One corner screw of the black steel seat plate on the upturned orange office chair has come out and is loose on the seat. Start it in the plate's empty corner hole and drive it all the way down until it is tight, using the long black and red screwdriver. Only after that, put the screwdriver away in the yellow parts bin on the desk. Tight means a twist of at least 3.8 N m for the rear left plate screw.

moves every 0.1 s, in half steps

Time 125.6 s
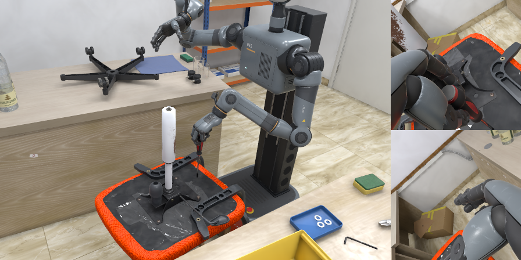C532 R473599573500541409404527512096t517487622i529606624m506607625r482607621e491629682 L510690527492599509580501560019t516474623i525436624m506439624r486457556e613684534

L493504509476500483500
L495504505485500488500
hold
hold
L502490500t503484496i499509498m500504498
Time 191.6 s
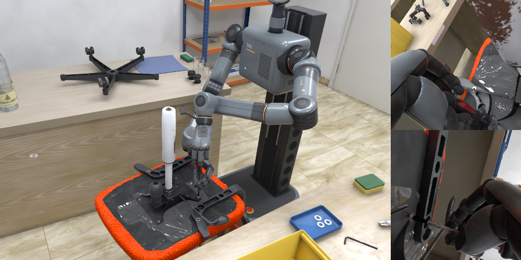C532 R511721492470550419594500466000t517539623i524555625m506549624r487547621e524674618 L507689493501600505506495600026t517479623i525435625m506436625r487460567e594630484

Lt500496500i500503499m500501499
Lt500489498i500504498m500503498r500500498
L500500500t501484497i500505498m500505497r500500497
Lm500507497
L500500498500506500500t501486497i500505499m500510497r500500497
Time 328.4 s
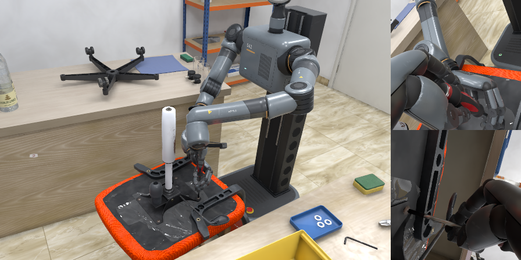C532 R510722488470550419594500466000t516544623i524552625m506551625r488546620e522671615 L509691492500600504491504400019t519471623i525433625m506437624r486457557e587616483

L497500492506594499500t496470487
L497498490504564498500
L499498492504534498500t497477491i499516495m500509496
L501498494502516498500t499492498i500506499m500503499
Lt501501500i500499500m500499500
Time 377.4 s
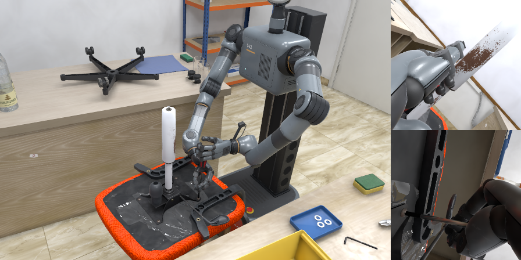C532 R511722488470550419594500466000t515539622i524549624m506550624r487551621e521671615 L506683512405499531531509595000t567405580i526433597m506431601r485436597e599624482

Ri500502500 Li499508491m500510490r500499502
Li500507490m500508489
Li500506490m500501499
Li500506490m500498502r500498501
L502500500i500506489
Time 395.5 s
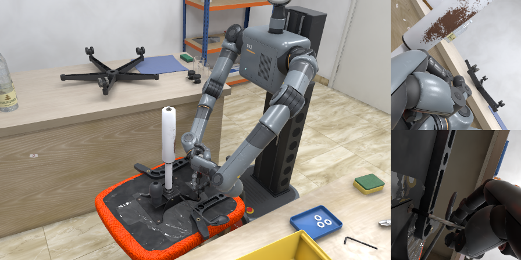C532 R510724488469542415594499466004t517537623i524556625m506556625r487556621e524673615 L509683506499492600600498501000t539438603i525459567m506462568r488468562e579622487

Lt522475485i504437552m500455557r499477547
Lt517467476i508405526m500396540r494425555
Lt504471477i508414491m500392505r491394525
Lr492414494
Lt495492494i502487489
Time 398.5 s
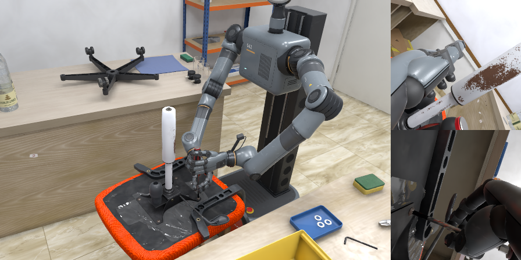C532 R510724490469542415594499466004t517536623i524557625m506556624r487556621e524674617 L501683495411496544545488589000t567405579i527419605m506415611r484421605e607619480

L491502493499452494500
L491500493498452496500
L496502502498462498500
L501504510498474500500
L502500514500484502500
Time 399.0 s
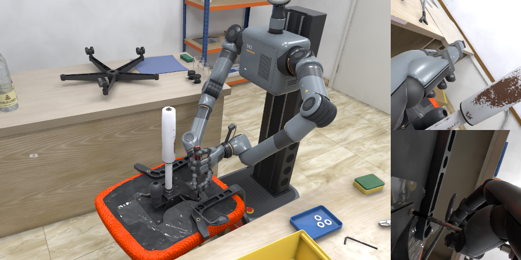C532 R510724490469542415594499466004t517536623i524557625m506556625r487556621e524674617 L499684493400501509509488599000t567405579i527419605m506415611r484421605e604627481

L504498515500492502500
L501498508500496502500
hold
hold
hold
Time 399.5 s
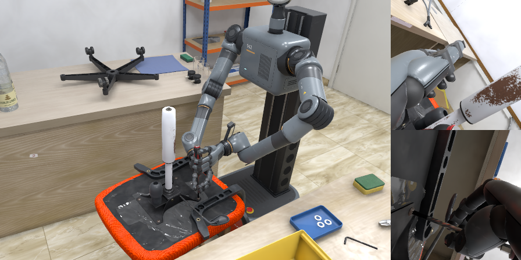C532 R510724490469542415594499466004t517536623i524557625m506556624r487556621e524674617 L500684495400500505505488599000t567405579i527419605m506415611r484421605e603628482

hold
L494498515486504496500
L486500531473506491500
L483502538471508491500
L487504539475508491500
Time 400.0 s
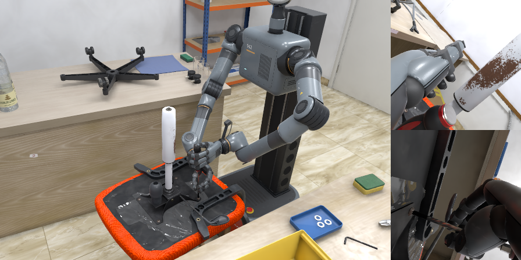C532 R510724490469542415594499466004t517536623i524557625m506556625r487556621e524674617 L497684501401507509510504599000t567405579i527419605m506415611r484421605e600630482

L495504540481506494500e477504505
L499506540487504494500
L500508536490504497500
L498508532492504497500
L497508528494504499500
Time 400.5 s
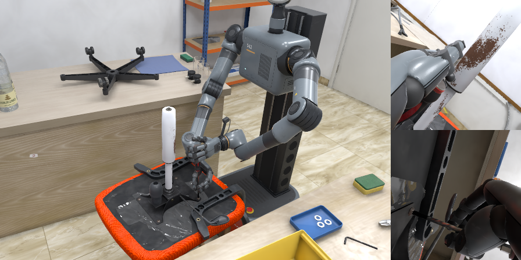C532 R510724490469542415594499466004t517536623i524557625m506556625r487556621e524674617 L496686511402513512514515598000t567405579i527419605m506415611r484421605e595632484

L499508524494502499500
L500506514
hold
hold
L498500500i499508497m500509496r501508496
L496502500i499513493m500514493r501514493
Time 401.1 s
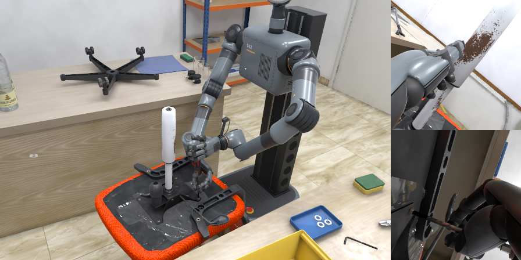C532 R510724490469542415594499466004t517536623i524557625m506556624r487556621e524674617 L496687513402513512514517597000t567405579i527423603m506420609r485425603e594634485

Li499513493m500514492r501514492
Li499511492m500512491r501512491
Li499510491m500511490r501510490
Li499508491m500510490r501509490
Li500507490m500508489r500499501
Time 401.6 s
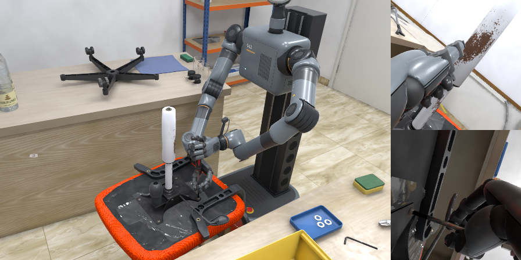C532 R510724490469542415594499466004t517536623i524557625m506556624r487556621e524674617 L496687513402513512514517597000t567405579i526441589m506440593r486443589e593634485

Li500506490m500507489
Li500506490m500507489
L503496494504502502500i500506489m500507488
L504494486508502503500i500506489m500499502
L507492477509500505500i500500499m500500499r500502498
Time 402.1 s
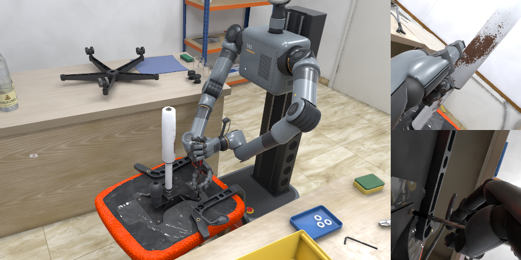C532 R510724490469542415594499466004t517536623i524557625m506556624r487556621e524674617 L496687511402511513515514598000t567405579i525450574m506447582r486439594e595633484

L507490473511500507500t499500500i500500499m500500499
L508490469513502510500t498500500i500500498m500501498r500503497
L508492467515502510500t497499500i500501498m500501497r500503496
L510494469513500508500t495498499i500500498m500501497r500503497
L507494475511500505500t494497499i500500499m500501498r500502497
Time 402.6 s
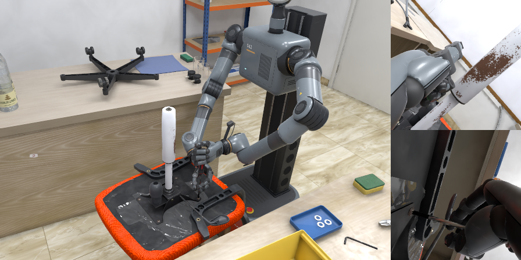C532 R510724490469542415594499466004t517536623i524557625m506556624r487556621e524674617 L499684503401502514514503599000t563403579i525450574m506448580r486443589e600630483

L504496480507500505500i500500498m500501498
L501498490504500504500t496498499r500501498
L500498496502500502500t497499499
Lm500501498r500501498
Li500500498
L500500500t499500500r500501498
L498500500r500502498
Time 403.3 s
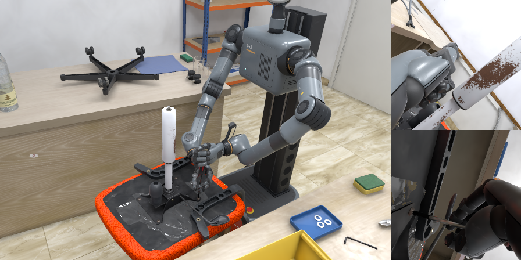C532 R510724490469542415594499466004t517536623i524557625m506556624r487556621e524674617 L499684501401500514514500599000t557401577i525450574m506449580r486445585e601629482

L491500495r500502498
L483500492r500502498
L479500489r500501498
L481500490m500501498
L489502495i500501498r500501498
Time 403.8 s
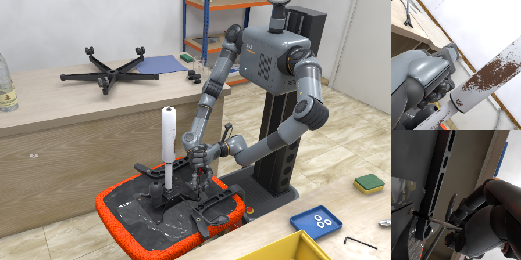C532 R510724490469542415594499466004t517536623i524557625m506556624r487556621e524674617 L495684498401500514514500599000t556401577i525450574m506449580r486447582e599629482

hold
Li500500499r500501498
L500500500i500500498r500501498
Lr500501498
Lt501499500i500502509m500501503r500501499
Lt501498499i501480535m500491526r500499512
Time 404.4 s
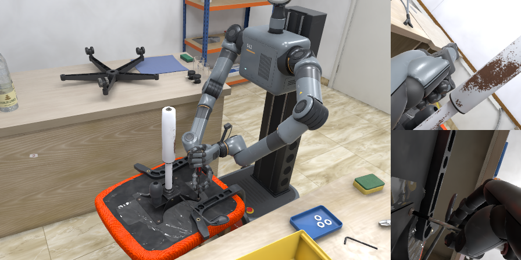C532 R510724490469542415594499466004t517536623i524557625m506556624r487556621e524674617 L495684498401500514514500599000t557400577i525452580m506450582r486449581e599629482

Lt501497498i505438539m500452544r498470535
Lt501497497i508411513m500412528r494428530
L500500500t500498498i507427488m500412499r493417507
Lr494441486
Li501494495m500483488r497474483
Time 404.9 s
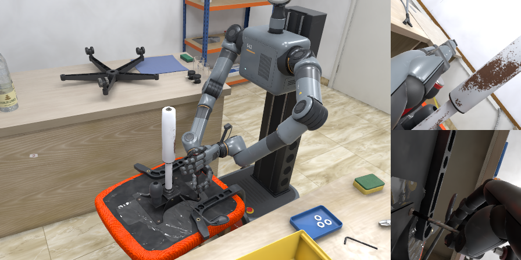C532 R510724490469542415594499466004t517536623i524557625m506556624r487556621e524674617 L495684498401500514514500599023t558397575i533360599m506354609r479364605e599630483

Lt502502502i497523514m500501500r499492493
Lt503512511i493567516m500548518r502523514
Lt498522519i492591482m500595498r507577513
Lt484531523i495571452m500595459r509600475
Lt480527518m500558443r505573446
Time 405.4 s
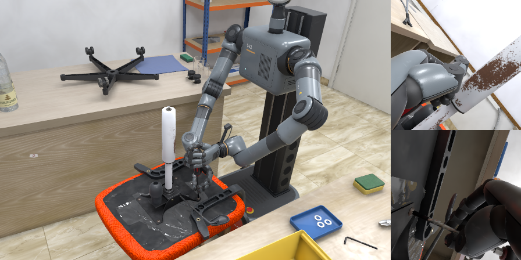C532 R510724490469542415594499466004t517536623i524557625m506556624r487556621e524674617 L495684498401500514514500599000t552422596i524457580m506455593r487452600e599630483

Lm500516461r501528446
Lt491507502i500500492m500502486r500502473
Lt497502498i500499493m500500493r500499487
Lt497502500m500499493r500497488
L500502502502504500500i500498493m500499492
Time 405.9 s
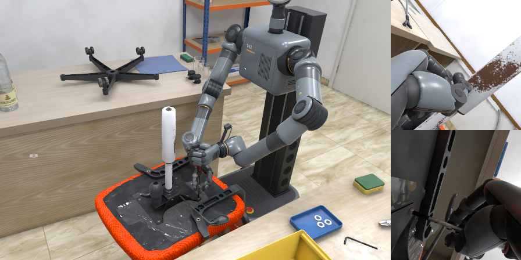C532 R510724490469542415594499466004t517536623i524557625m506556624r487556621e524674617 L495684498401500514514502599000t540435601i524460568m506463571r487465566e599630483

L501504506502516500500t497501501m500498492r499495490
L503506510502528498500t497500501i500498493m500498491r499495489e503476494
L505506513504536498500t498500500m500497491
L506506515504540498500i500497493m500497490r499495488
L510506515504542498500i500497493r499494488
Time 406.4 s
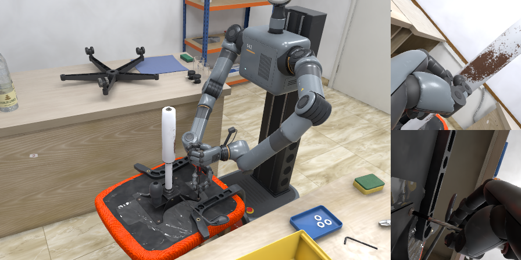C532 R510724490469542415594499466004t517536623i524557625m506556624r487556621e524674617 L496684501407500537537502593000t539437602i525459567m506462569r487463566e600625481

L512506516504544498500t498499500i501497492m500497490
L512506516504546498500i501497492m500496490
L512506516504546498500i501496492r499495486
L509506509504534498500m500495489r499495485
L505506507i501496491r499496484
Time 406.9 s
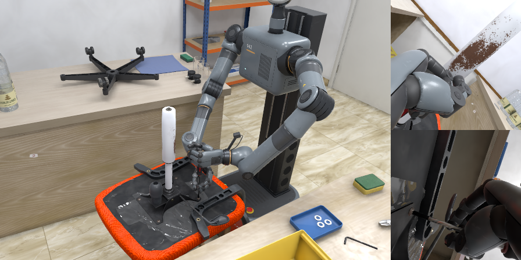C532 R510724490469542415594499466004t517536623i524557625m506556624r487556621e524674617 L498684504419501558558502581000t538437602i525458567m506460570r487462568e601619481

Lm500495488r499496483
Lm500495487r499497482
L503506508504518498500i501496490
L507506511504530498500r499497481
L513506514506544499500
L514506516506552497500i501496489m500496486r499497480
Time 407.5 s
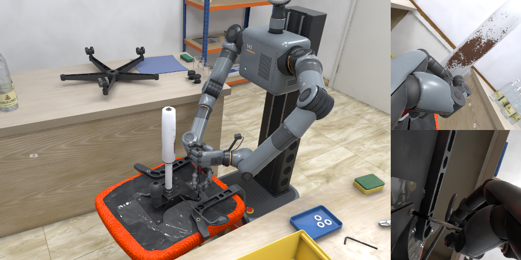C532 R510724490469542415594499466004t517536623i524557625m506556625r487556621e524674617 L499684505425501566566503575000t538437602i525457567m506460570r487462568e600618481

L516506516504554496500
L517506510504552496500r499497480
L517506508504548496500m500496486r499497479e457484509
L513506506502536496500
Lm500496485
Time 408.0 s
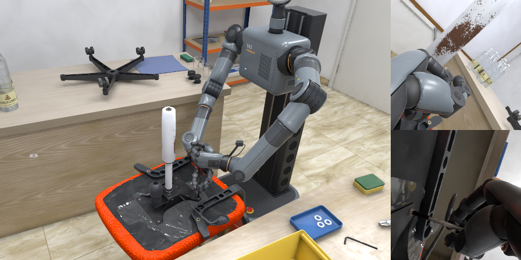C532 R510724490469542415594499466004t517536623i524557625m506556624r487556621e524674617 L503684508449501586586503551000t538437603i525458567m506460570r487466562e594614482

hold
Lr499494484
Li501496488m500497484
L505510507501518494500r499494485
L507516507495522491500e483496504
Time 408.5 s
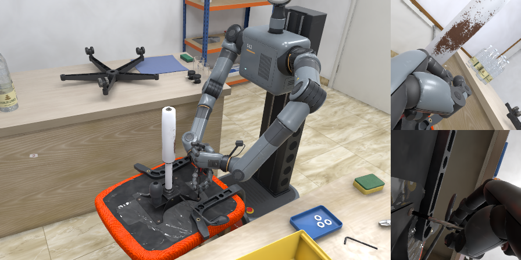C532 R510724490469542415594499466004t517536623i524557625m506556625r487556621e524674617 L504684509451504587587502549000t538437603i525458566m506460570r487466563e593613482

L509518507491528491500m500497483e483496504
L511518505489532489500e479492506
L514518504491536491500
L514516500493538493500
L510514497496528496500
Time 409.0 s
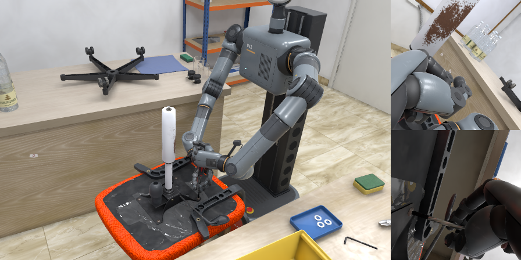C532 R510724490469542415594499466004t517536623i524557625m506556624r487556621e524674617 L506686511469514594595501531000t538438603i525458563m506461568r488468563e590611482

hold
Lm500496485r499492485
L506514497498512498500
Rt500497500i500503499m500503500r500504500 L504514496498510498500i501496493r499492486
Rt500494500i501506499m500507500r499507500 L500512496498502498500
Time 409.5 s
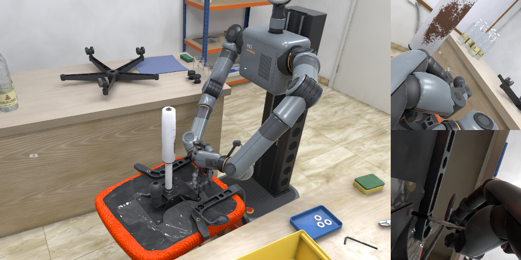C532 R510724490469542415594499466006t517535623i524558624m506558624r486558620e524674617 L506686511469514594595501531000t538438603i525458563m506461568r488468563e590611482

Rt500498500i500503500m500503500r500503500 L497512494500492498500
R500502500t500494500i501507500m500506500r499506500 L495510493500486498500r499491487
R502502504t500497500i500503500m500503500r500503500 L493508493498482498500
R503502510t500491500i501508500m500508500r499508500 L491506493498480498500i501495494m500494486
R506500517i501507500m500507500r499507500 L493506491500482500500
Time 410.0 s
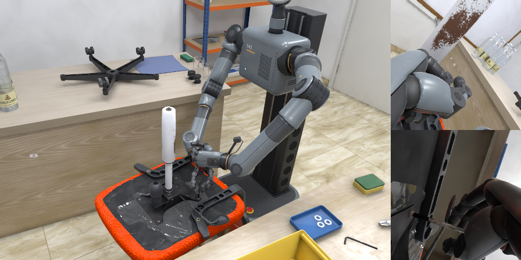C532 R511724491469542415594499466023t517527623i525567624m506567624r486567621e523675618 L503686510452513587588500548000t538438603i525459562m506462566r488469561e595611481

R511498527 L497504494498488500500r499491489
R514496536 L500504496498492500500r499490490
R517498546 L502504496
R516496554 L508504499496500504500i501494495m500493488r499490491
R515492562 L516506502493500505500
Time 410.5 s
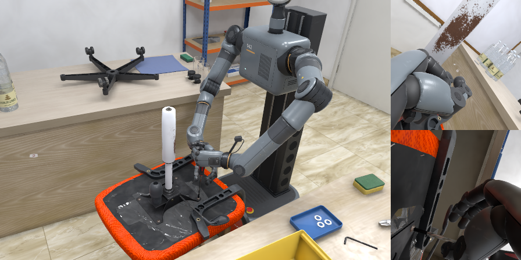C532 R515723504469542415594499465031t517524623i526571624m506570624r485571621e522679632 L504686510448512584585503552000t538438603i525459562m506462566r488469561e597612481

R512486566 L522506505493500507500i501494496r499490492
R506480571 L524506505493500511500
R497476574 L526506505492500513500m500492489r499490492
R491472573 L524508505493500511500i501494496r499490493
R488468567 L520508504493500509500r499490492
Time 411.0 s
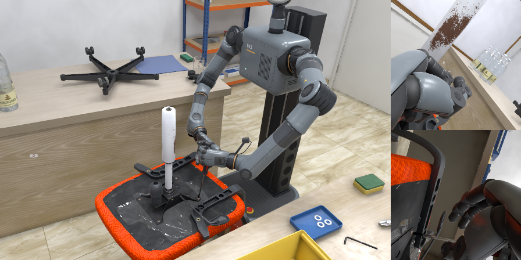C532 R515716524469542415594499465031t517524623i526571624m506570624r485571621e517678654 L510686512446511584584513552000t538438603i525459563m506462567r488468562e601615480

R488472555 L514508502495500507500i501494497r499490492
R489478541 L510506499r499490493
R494488519 Lm500492489
R498496504 Li501494497
Lr499490493
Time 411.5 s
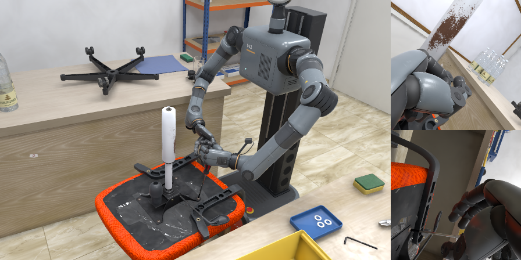C532 R513712531469542415594499466031t517524623i526571624m506570624r485571621e515675664 L511686513446511583584516552000t538438603i525458563m506461567r488468563e602615480

Lm500493489
Li501494497
L500504498498500502500r499490493
R498502500 Li501494498
L498504496
R498502498
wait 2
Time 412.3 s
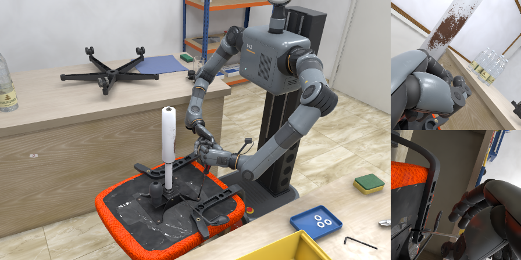C532 R513713531469542415594499466031t517524623i526571624m506570624r485571621e516675663 L511686513446511583584516552000t538437603i525457564m506461567r488467564e602615480

Li500495497
Lt501497499i500502505m500499498r500497497
Lt510491496i499496531m500502511r500499504
Lt520480489i502458554m500480546r500489534
Lt521470480i508408534m500426555r496443556
Lt512469475i509405502m500392525r492399534
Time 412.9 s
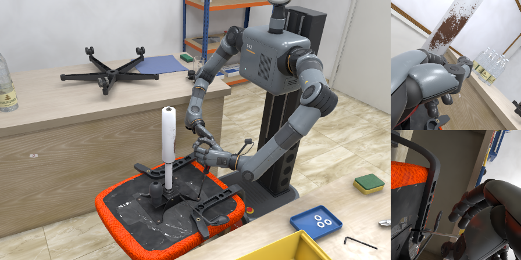C532 R513713531469542415594499466031t517524623i526571624m506570624r485571621e516675663 L511687512446512583584516552000t562415590i529396619m506421626r486440614e602616480

Lm500411493r491405504
Lt495487489
Lt499497497i500498498m500490492
Lt499500500i498516510m500507504r500501499
Lt501502502i496538513m500531512r502519509
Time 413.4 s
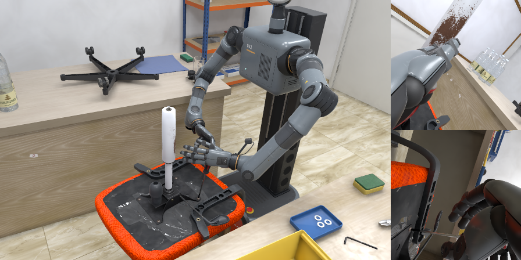C532 R513713531469542415594499466031t517524623i526571624m506570624r485571621e516675663 L511687512446512583584517552018t563400575i532369606m506360612r479365606e602615480

Lt504505504i495551505m500550506r504541509
L500502500t503504503i496539495m500546496r504549500
Lt502502502i498522493m500528493r503537492
Lt502502501r501518492
Lt501502501m500505498
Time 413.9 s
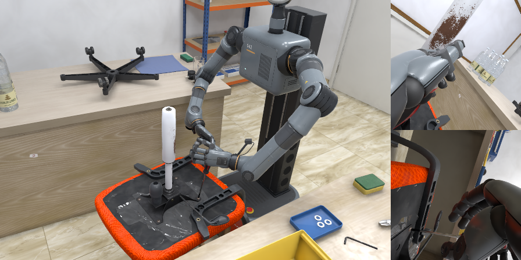C532 R513713531469542415594499466031t517524623i526571624m506570624r485571621e516675663 L511687512446512583584517552000t567404579i527418605m506413613r484420606e602616480

Lt501502501r500502499
L502500500t500501501
L508500497
L513500495
L515498494
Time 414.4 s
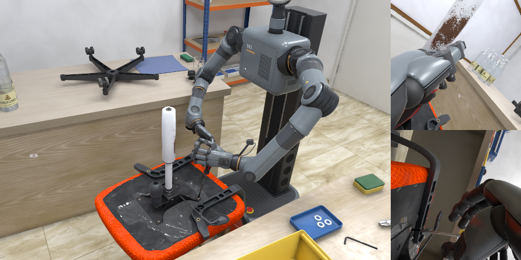C532 R513713531469542415594499466031t517524623i526571624m506570624r485571621e516675663 L513687512446511583584517552000t567406580i527419605m506415611r484421605e603615480

L515492492t499499500
L515484490
L513472491
L515460496e518464500
L516448500e528456501
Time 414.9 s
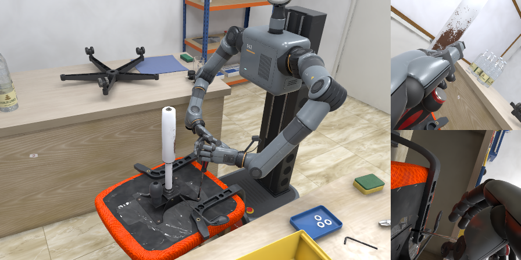C532 R513713531469542415594499466031t517524623i526571624m506570624r485571621e516675663 L517681510446511583584517552000t566405580i527419605m506415611r484421605e608610480

L514438504
L516440500
L521448488502500498500
L530464469506500499500e551480508
L536478450508502497500
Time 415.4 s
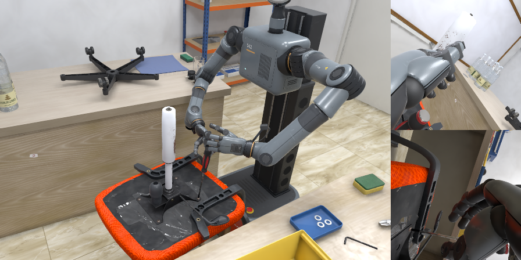C532 R513713531469542415594499466031t517524623i526571624m506570624r485571621e516675663 L523667506446510583584515553000t566405580i527419605m506415611r484421605e620600482

R500500500 L542490434508500497500
L545494427508500497500
L547498425511500495500
L545498425511500495500
L545498425510500497500
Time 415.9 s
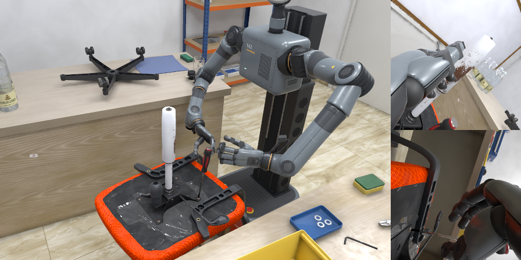C532 R513713531469542415594499466031t517524623i526571624m506570624r485571621e516675663 L536665486446505584584507554000t566405580i527419605m506415611r484421605e627599483

L547496425508500497500
L547498425509500495500
L545498425511500495500
L535498442508500497500e486506496
L517498474
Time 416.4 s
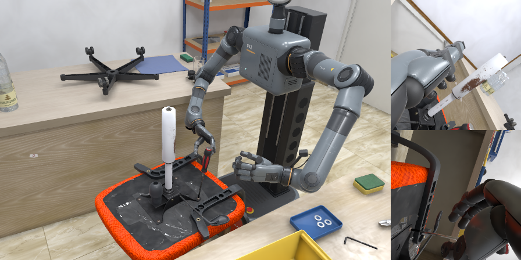C532 R513713531469542415594499466031t517524623i526571624m506570624r485571621e516675663 L547665468446500584584500554000t566405580i527419605m506415611r484421605e627600483

L500498496
hold
hold
R501458506
R502416514 L500500500
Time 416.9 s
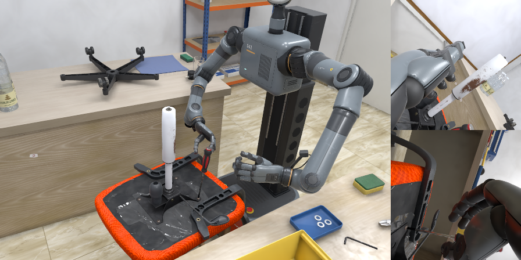C532 R513706532469542415594499465031t517524623i526571624m506570624r485571621e514674665 L547665468446500584584500554000t566405580i527419605m506415611r484421605e627600483

R502398518
R504400517
R502398516
R502400516
R504400517
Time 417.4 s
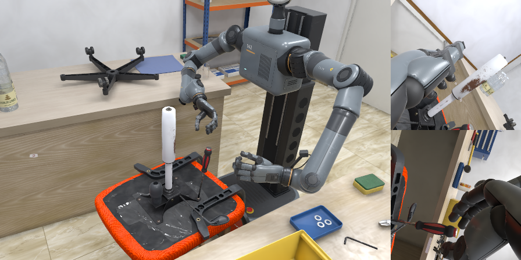C532 R513682536469543415594499465031t517524623i526571624m506570624r485571621e498657671 L547665468446500584584500554000t566405580i527419605m506415611r484421605e627600483

R504400517
R502400516
R502406514
R503442508
R502482502
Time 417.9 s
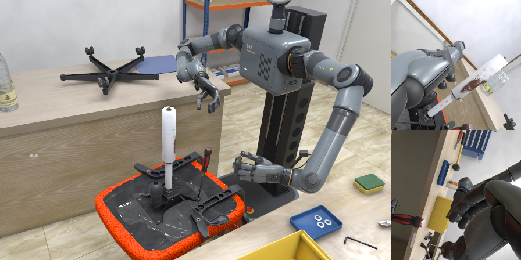C532 R515659541469543415594499466031t517524623i526571624m506570624r485571621e490641674 L547664468446500584584500554000t566405580i527419605m506415611r484421605e627600483

hold
hold
R500500500500500502500
R498498498500500504500e496492498
R497498492495498509500e495490493
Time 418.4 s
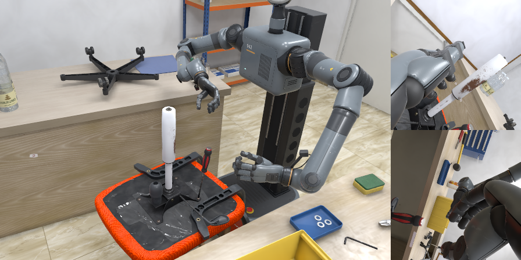C532 R514658540469541415594501466031t517524623i526571624m506570624r485571621e490640674 L547664468446500584584500554000t566405580i527419605m506415611r484421605e627600483

R492498481492496519500e491494487
R487498470487494529500e488494479
R486496462481492538500e485492472
R485492456478492548500e482488466
R486490450475490559500e481484457
